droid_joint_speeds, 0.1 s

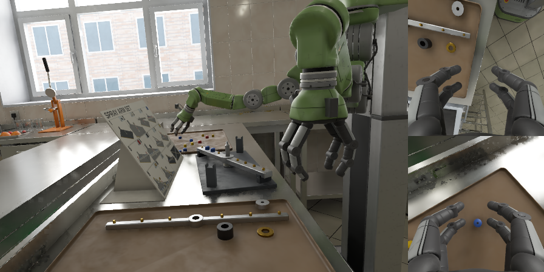R joints 17 31 32 40 150 79 -100, 748 -435 50, 53 -29 -80, -48 -87 0, 42, tips 18 -29 147, 18 29 147, -18 29 147, -18 -29 147. L joints 58 13 82 23 106 164 58, 345 610 149, 0 0 -100, -98 -18 0, 55, tips 19 36 146, 18 -35 146, -18 -36 146, -18 35 146. Torso joints 668. Base. Camera 533 1102 327, 4 -98 -20, -100 -3 -7

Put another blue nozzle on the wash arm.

[0.01, -0.08, -0.01, 0.04, 0.03, -0.06, 0.01, 0.75, 0.000, 0.030, 0.000, 0.000, -0.025, 0.000, 0.000, -0.030, 0.000, 0.000, 0.026, 0.000, 0.00, 0.00, 0.00, 0.00, 0.00, 0.00, 0.00, 0.57, 0.000, 0.000, 0.000, 0.000, 0.000, 0.000, 0.000, 0.000, 0.000, 0.000, 0.000, 0.000, 0.000, 0.000, 0.000, 0.00]
